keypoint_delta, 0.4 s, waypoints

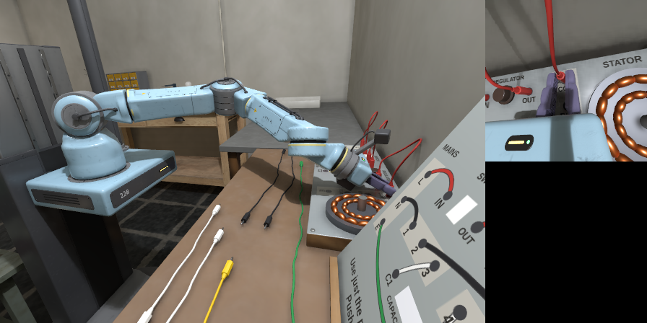R 291 253 452, 82 51 -27, -31 0 -95, 14. Base. Camera 304, -2 35 94, 100 7 0

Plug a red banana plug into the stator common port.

R491493502503500508498500494 B500500500
